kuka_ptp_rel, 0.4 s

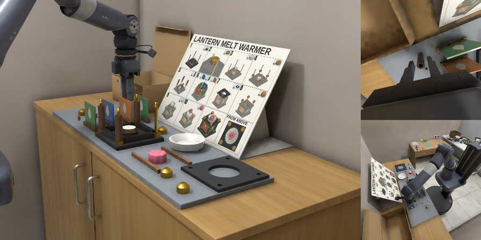R joints -21 52 57 0 71 26, 602 208 70, 1 -1 -100, -9 -100 0, 35. Torso joints 530. Base. Camera -37 -1075 414, 53 80 -29, 84 -55 1

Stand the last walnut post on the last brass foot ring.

PTP_REL {A1 0.02, A2 0.17, A3 -0.37, A4 -0.03, A5 0.35, A6 -0.02}
GRIP(11.9)
